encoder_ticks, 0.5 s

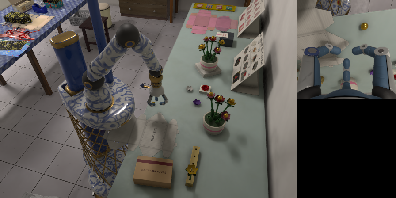R joints -28 34 37 134 -51 27 24, 221 285 87, 2 0 -100, 11 99 0, 31, tips 0 -24 133, 20 12 132, -20 12 133. Torso joints 594. Base. Camera 930 -366 1085, -55 45 -70, 67 74 -5
1730,2434,2473,3570,1466,2356,2324,31,0,-24,133,20,12,132,-20,12,133,594,0,0,2048

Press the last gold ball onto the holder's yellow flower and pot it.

1537,2494,2417,3555,1380,2318,2534,31,0,-23,132,20,12,133,-21,11,133,594,0,0,2048
